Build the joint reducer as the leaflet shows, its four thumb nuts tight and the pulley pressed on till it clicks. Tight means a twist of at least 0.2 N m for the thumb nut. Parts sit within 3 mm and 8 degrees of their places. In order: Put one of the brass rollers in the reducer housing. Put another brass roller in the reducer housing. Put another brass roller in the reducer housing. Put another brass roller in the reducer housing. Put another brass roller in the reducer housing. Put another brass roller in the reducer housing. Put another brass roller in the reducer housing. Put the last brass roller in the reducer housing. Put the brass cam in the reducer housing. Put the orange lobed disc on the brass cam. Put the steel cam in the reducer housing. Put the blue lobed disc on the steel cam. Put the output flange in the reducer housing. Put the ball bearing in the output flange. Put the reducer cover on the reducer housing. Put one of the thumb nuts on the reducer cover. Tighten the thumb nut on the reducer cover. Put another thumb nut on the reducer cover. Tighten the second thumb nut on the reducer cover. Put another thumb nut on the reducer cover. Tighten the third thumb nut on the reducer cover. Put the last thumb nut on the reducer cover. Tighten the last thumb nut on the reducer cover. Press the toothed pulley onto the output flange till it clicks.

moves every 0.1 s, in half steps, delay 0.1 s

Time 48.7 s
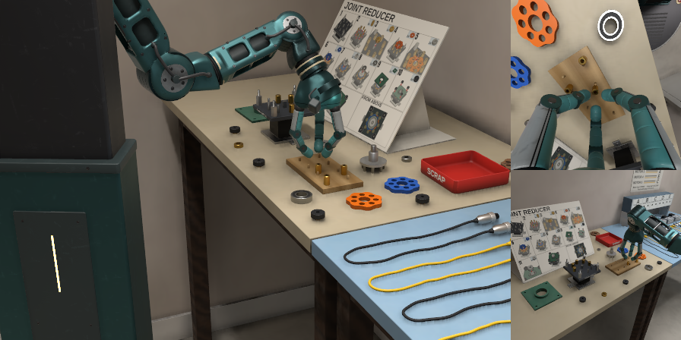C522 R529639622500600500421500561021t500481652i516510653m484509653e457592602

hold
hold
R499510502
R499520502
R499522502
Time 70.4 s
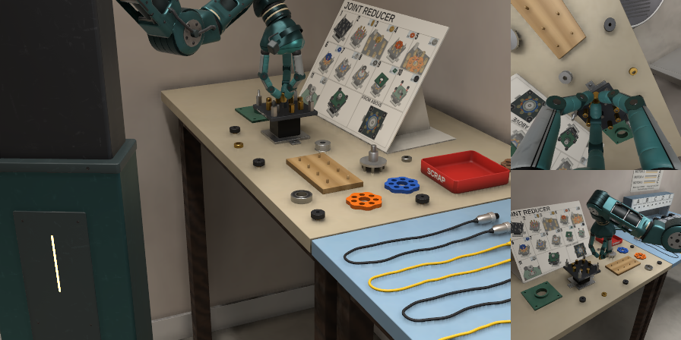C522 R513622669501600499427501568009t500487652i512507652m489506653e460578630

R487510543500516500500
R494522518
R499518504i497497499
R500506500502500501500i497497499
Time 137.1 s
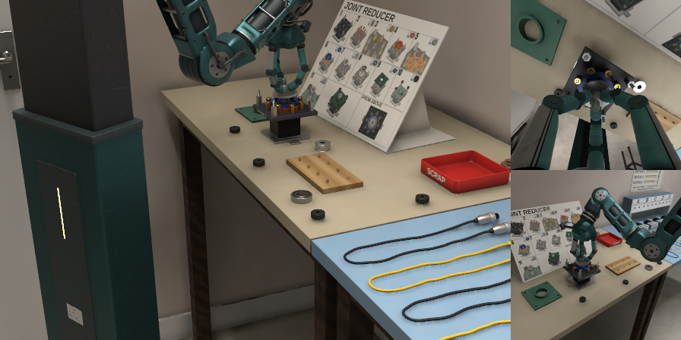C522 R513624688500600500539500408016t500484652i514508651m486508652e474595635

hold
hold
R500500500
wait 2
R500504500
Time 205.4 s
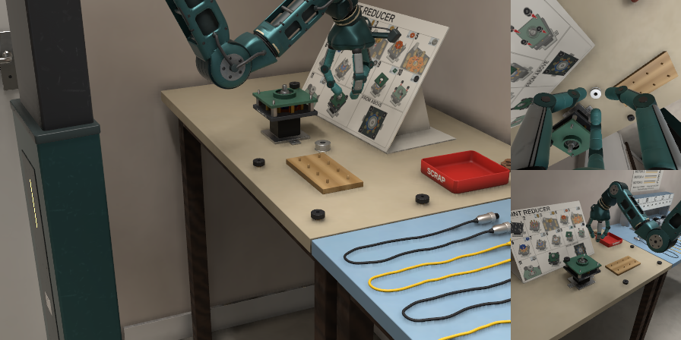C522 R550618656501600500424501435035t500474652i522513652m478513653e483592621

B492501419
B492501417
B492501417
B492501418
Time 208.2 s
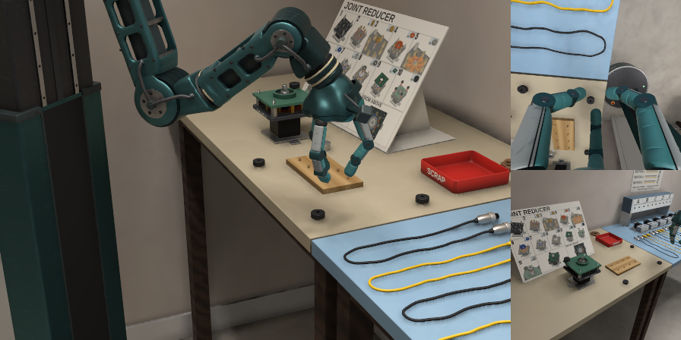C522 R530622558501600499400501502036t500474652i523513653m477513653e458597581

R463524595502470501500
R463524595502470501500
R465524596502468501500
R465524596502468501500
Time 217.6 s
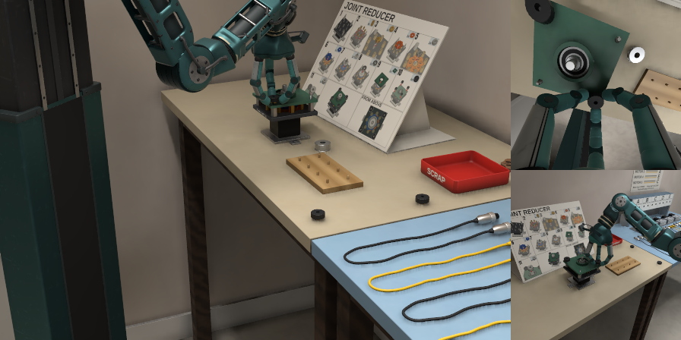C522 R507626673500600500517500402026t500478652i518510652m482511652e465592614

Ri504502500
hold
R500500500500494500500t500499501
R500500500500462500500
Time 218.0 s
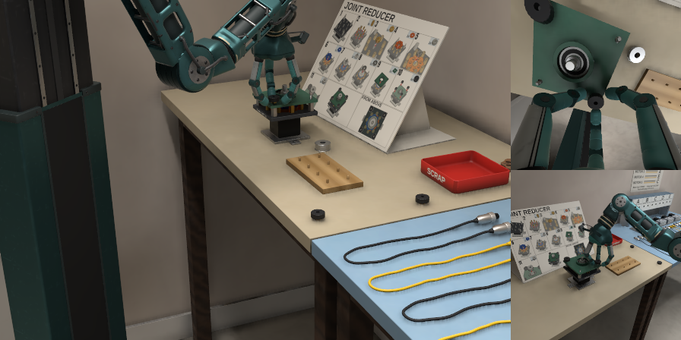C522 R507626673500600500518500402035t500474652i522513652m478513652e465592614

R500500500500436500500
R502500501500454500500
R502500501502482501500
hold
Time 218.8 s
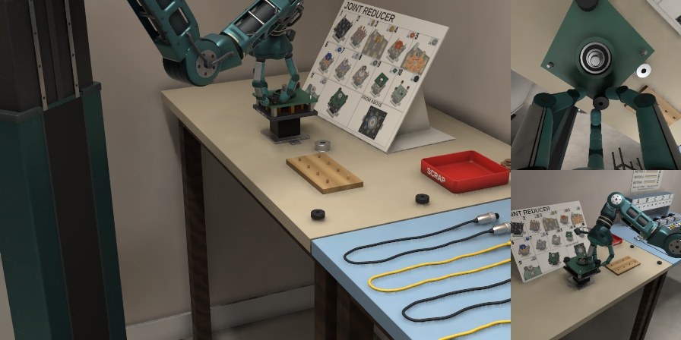C522 R504626675500600501549501413037t500473653i524514653m478513652e468589617

R500500487
R505500474i496498499
R500502467i496497499
R490500470i495497499
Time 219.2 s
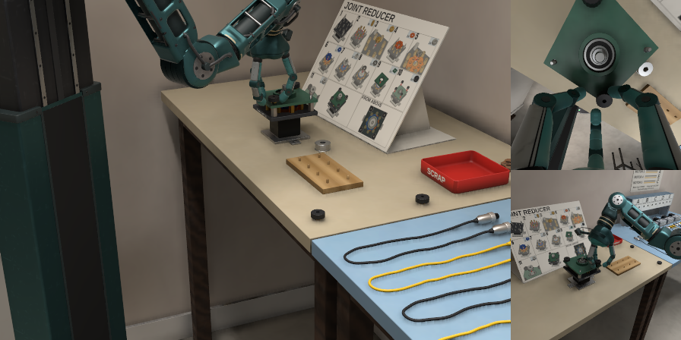C522 R504626674500600501549501413039t500473653i526515653m478513652e467590616

R485500476i494496498
R504500475i493496498
R525500477i492495497
R526500495i497498499
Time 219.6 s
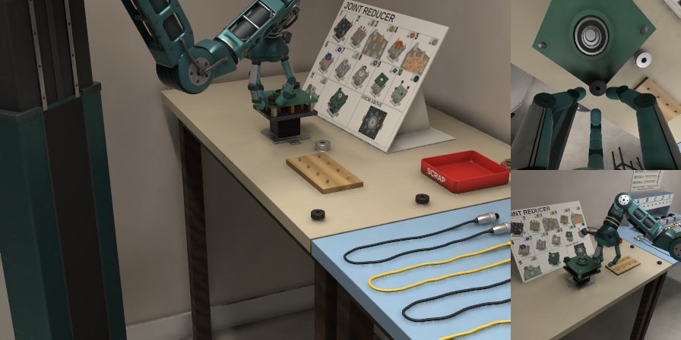C522 R503626668500600501549501413036t500473653i523513653m478513652e466592612

R515500514i501501501
R515500519i503502501
R522500517
R527500511498502499500t500503499
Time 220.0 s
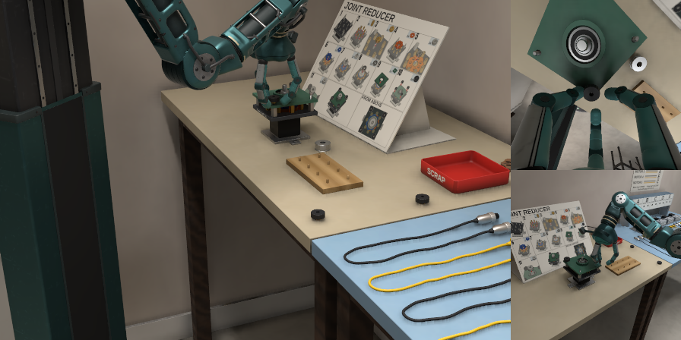C522 R507626670499600500549501413037t500471653i522513652m478513652e468590614

R526500505
R518500516t500506498
R506500525
R491500521
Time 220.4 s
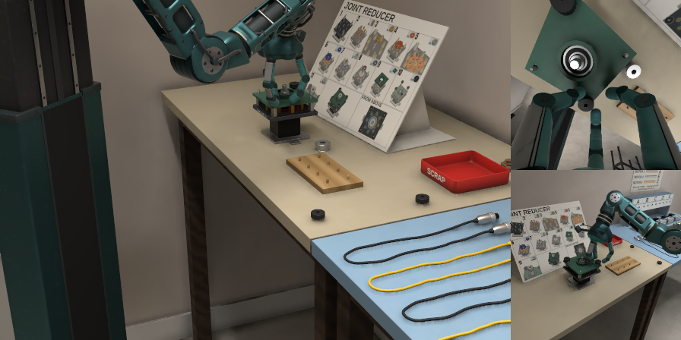C522 R511626673499600500549500413036t500474652i523513652m478513652e472588617

R482500511t500499500
R477500510
R479500517
R485500524
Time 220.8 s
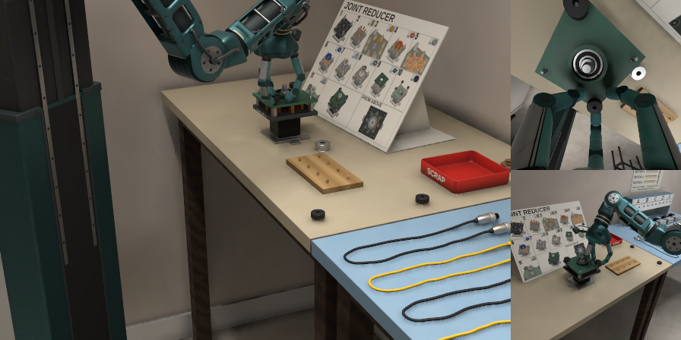C522 R508626676500600499549500413037t500474652i523513652m475514653e471588618

R490500523m504498499
R479500504
R468500486m506497498
R483500477m503499499
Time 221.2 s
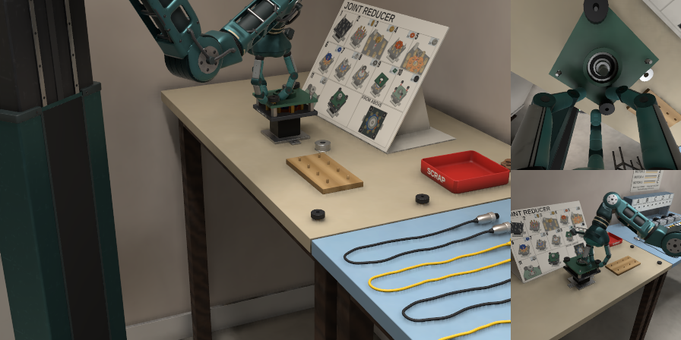C522 R504626678500600500549500413036t500474652i523513652m477513653e469588619

R504500475m499500500
R507502470
R500500470i496497499
R489500472i495497498
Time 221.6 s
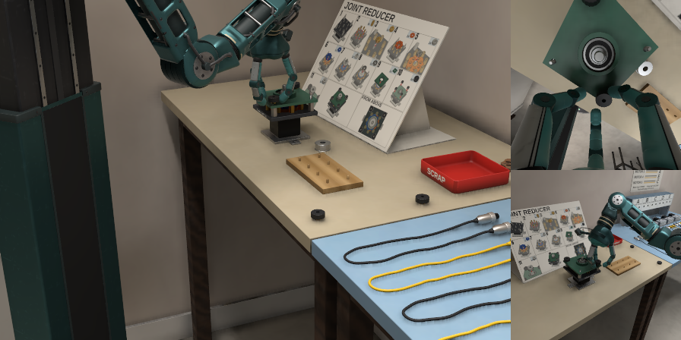C522 R504626673500600500549500413038t500474652i526515653m478513652e467590616

R485500476i494496498
R504500475i493496498
R525500477500500500500i493496498
R526500495i498499499
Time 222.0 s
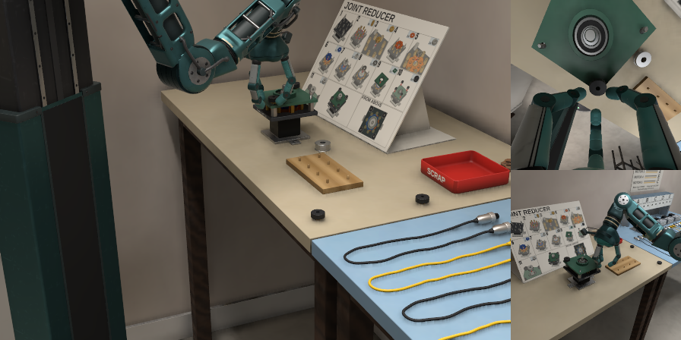C522 R503626669500600500549500413036t500474652i523513652m477513652e466592613

R516502512i501501500
R515500519i502501501
R521500519i502501501
R527500511
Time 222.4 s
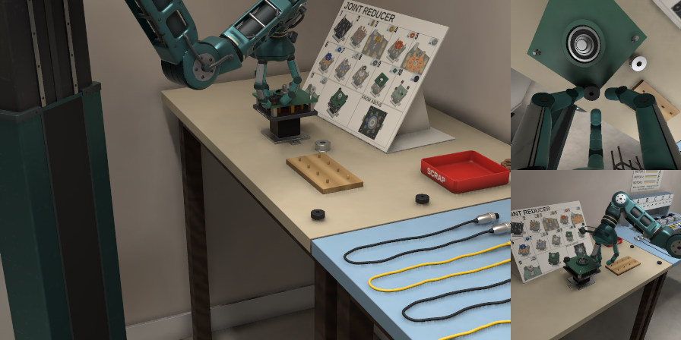C522 R507625670500600500549500413037t500471653i522513652m477513652e468590614

R528500506t500504499
R519500515
R506500525t500506499
R491500521
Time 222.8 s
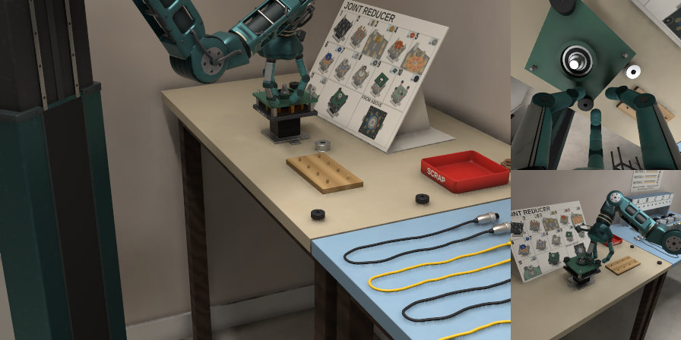C522 R511626673500600500549500413036t500473652i522513652m477513652e472588617

R480500513t500500501
R476500512t500498500
R479500517m502499500
R486500522m503498499
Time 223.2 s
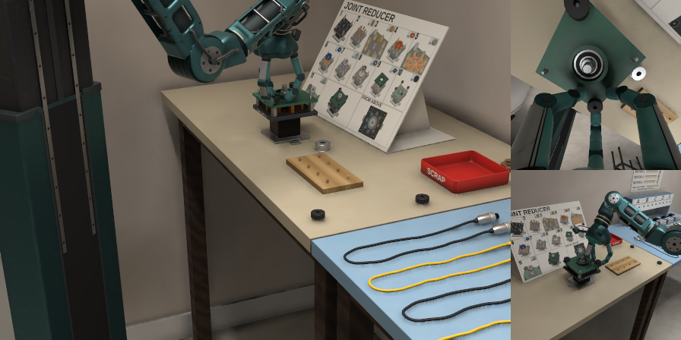C522 R509626675500600500549500413037t500475653i522513652m475515653e471588618

R490500520
R479500504m505497498
R468500486m506497498
R483500477m503499499
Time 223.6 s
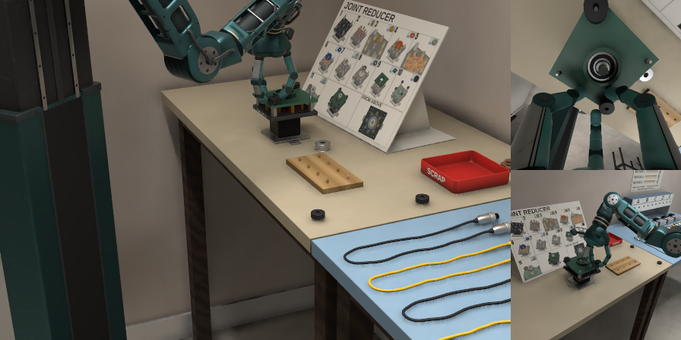C522 R504626678500600500549500413036t500473652i522513652m477513652e469588619

R504500478m500500501
R507502470m499501501
R500500467i496497498
R489500472i495497498
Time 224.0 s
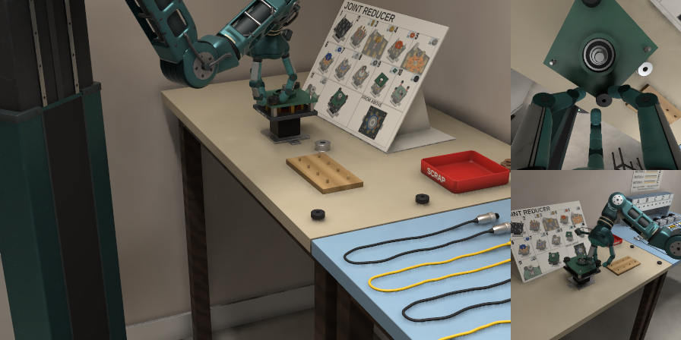C522 R504626674501600500549500413039t500473652i526515653m478513653e467590616

R483500477i494496498
R486502482i493496498
R497502490i492496498
R519500512i493496498
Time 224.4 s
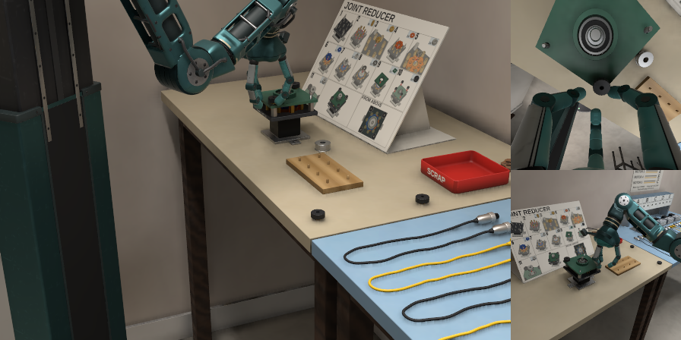C522 R502626669500600500548500413038t500473652i525515653m478513653e465592612

R535500529i495497498
R527498528
R509498514
Ri502501501
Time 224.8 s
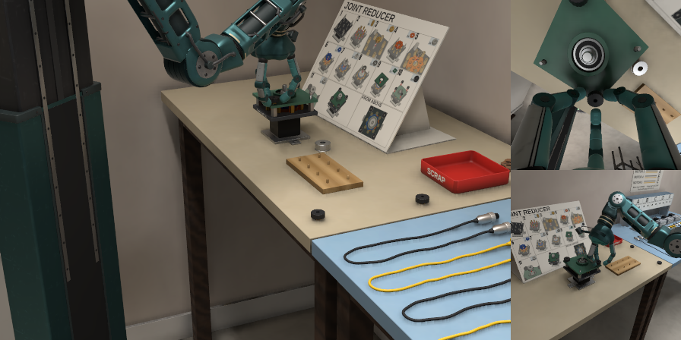C522 R507626673500600500548500413033t500473652i519511651m478513653e469590616

Ri504502501
Ri504502501
R501500498
R503502500i501501501
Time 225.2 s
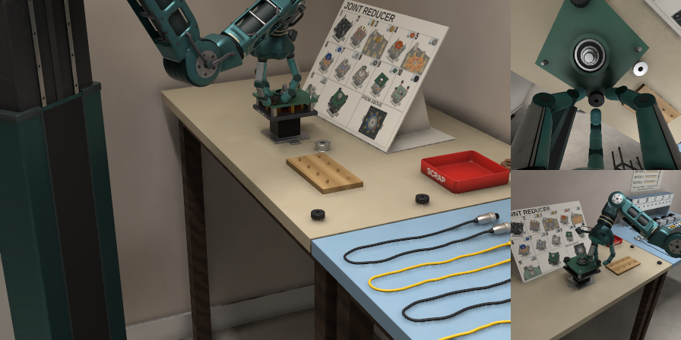C522 R507625673500600500549500413035t500473652i522513652m478513653e469589616

R503502500
hold
hold
R495498474
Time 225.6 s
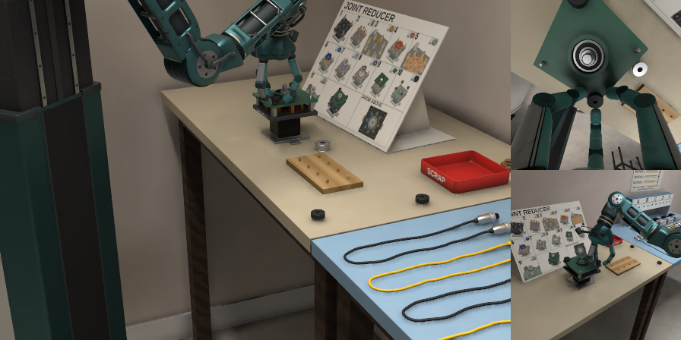C522 R507626673500600500549500413036t500473652i523513653m478513653e469589616

R492500454
R499500474
R508500503t500504500
R515500516
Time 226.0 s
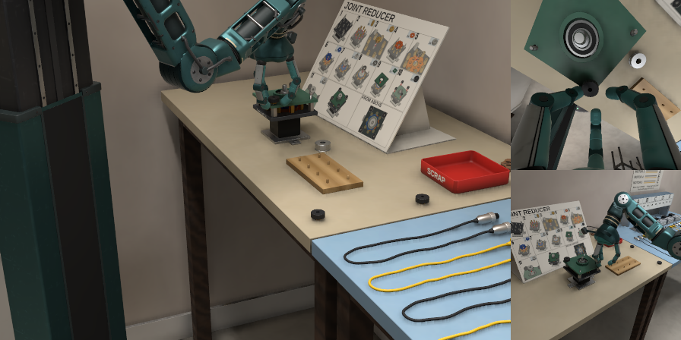C522 R506625668500600500549500413038t500470653i523513653m478513653e467591613

R521500519t500504499
R529502512t500505499
R530502507t500506498
R521500516t500507498
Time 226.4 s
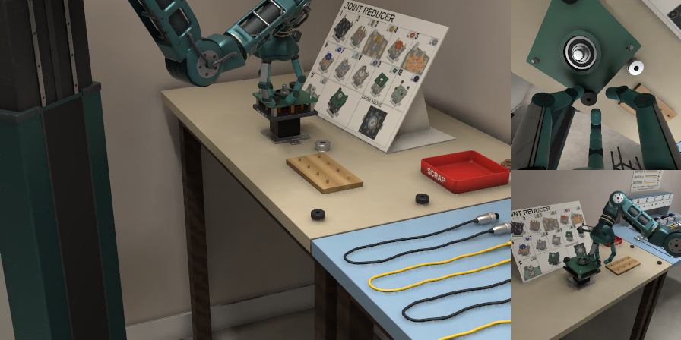C522 R510626671500600500549500413038t500470654i523513653m478513653e470589615

R507500523t500508497
R493498520
R482498511t500499500
R477500510t500497501
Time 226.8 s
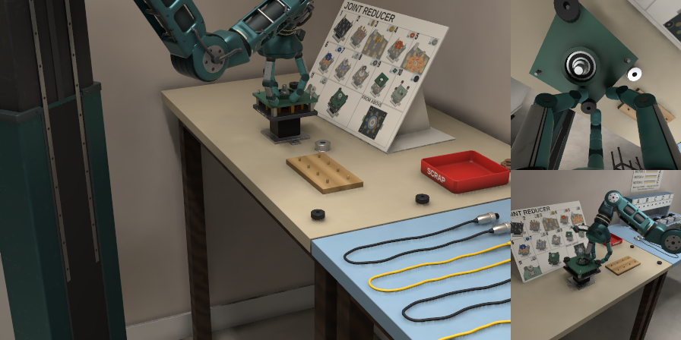C522 R511626674500600500548500413034t500478651i523513653m477514653e472587618

R478500519t500496501
R485500524m502499499
R491500521
R481500505m504497498
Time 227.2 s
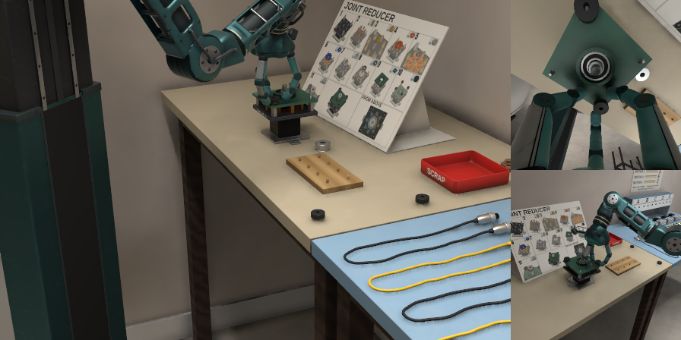C522 R507626678500600500549500413039t500474652i523513653m474515654e470588619

R467500487m506497498
R481500478m503498499
R505500476m500500501
R509502469m499501501
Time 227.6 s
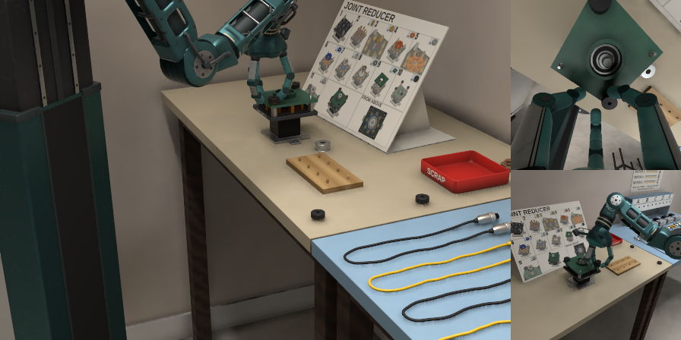C522 R503625677501600501549500413038t500473652i526515654m478512652e467590617

R500502467i496497498
R489500472i495497498
R485500476
R505500476i493496498
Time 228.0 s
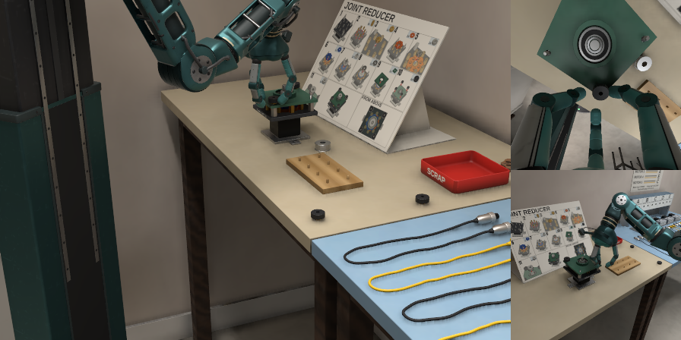C522 R504626671501600501549500413039t500473652i526515653m478513653e466591614

R527500478i493496498
R528500493i498499500
R516500512i502501501
R515500519t500502500
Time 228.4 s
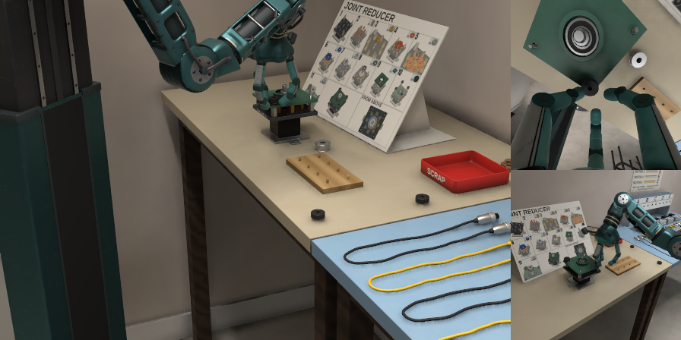C522 R506626668500600500549500413035t500472653i520512652m478513653e467591613

R521500519
R527500511t500504500
R528502506t500505499
R519500515t500507498
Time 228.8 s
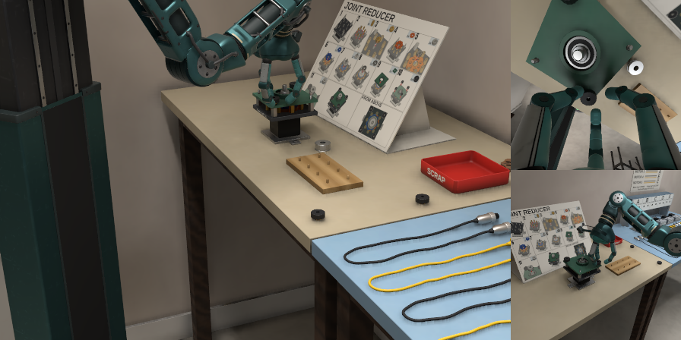C522 R510626671500600500549500413038t500469654i522513653m478513653e470589615

R506500525t500507498
R491500521t500505498
R482500511t500499500
R477500510
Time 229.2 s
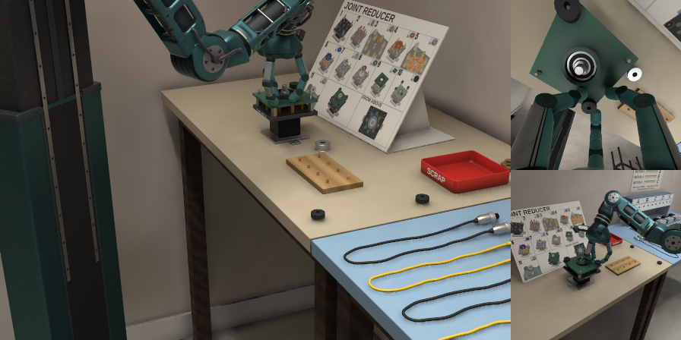C522 R511626674500600500548500413034t500476652i522513653m477514653e472587618

R479500517t500497501
R486500522m502499499
R490500523m504498498
R478500506m505497498
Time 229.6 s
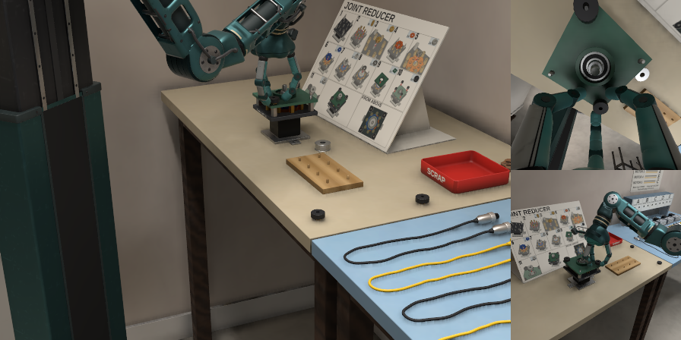C522 R507626677500600500549500413038t500474652i522513653m474515654e470588619

R468498486m506497498
R484500475m503499499
R505500476m500500501
R507502470m499501501
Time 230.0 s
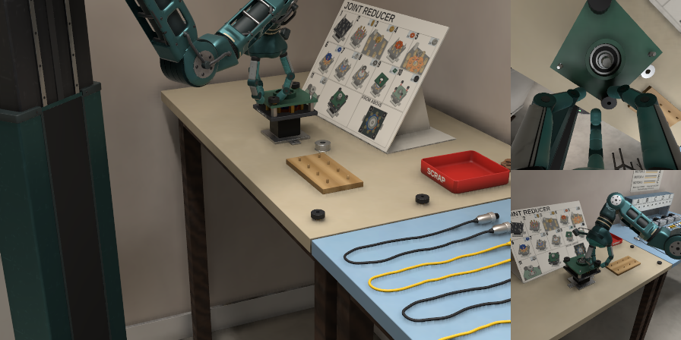C522 R503625676501600501549500413038t500474653i526515654m479512652e467590617

R500502467i496498498
R489502472i495497498
R485500476
R505500476i494497498
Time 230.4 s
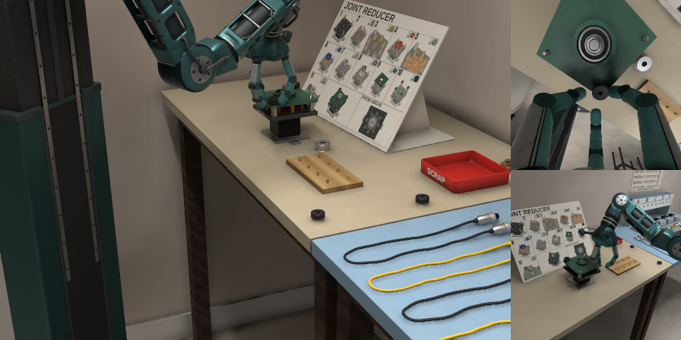C522 R503626670500600500549500413038t500474653i526515653m478513653e466591614

R527500478i494496498
R526500495i499499500
R515500514i501501501
R517500521i502501501
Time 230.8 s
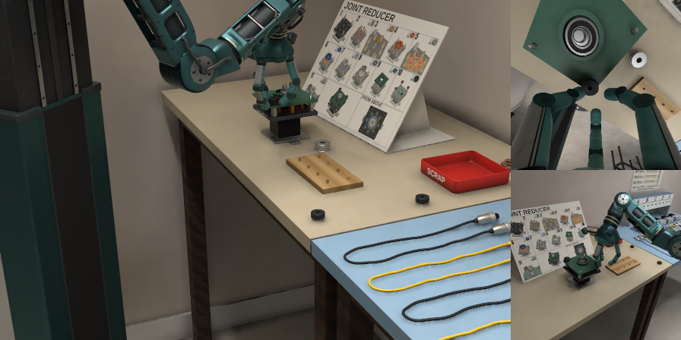C522 R506626667500600500549500413035t500472653i520512652m478513653e467591613

R522500517t500502499
R527500511t500504499
R528500503
R520500503t500507498
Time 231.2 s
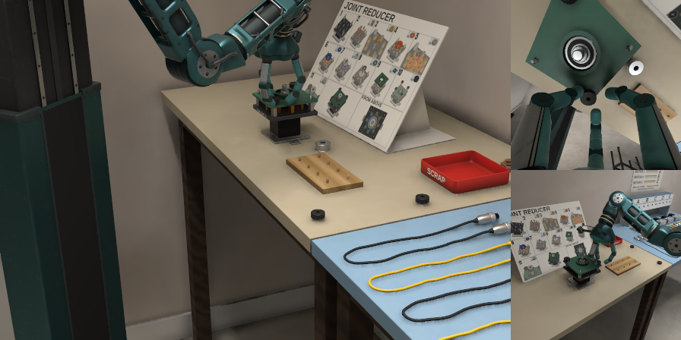C522 R510626671500600500549500413038t500469654i522513653m478513653e470589615

R508500506t500508498
R487500508
R470500507t500506498
R475500503
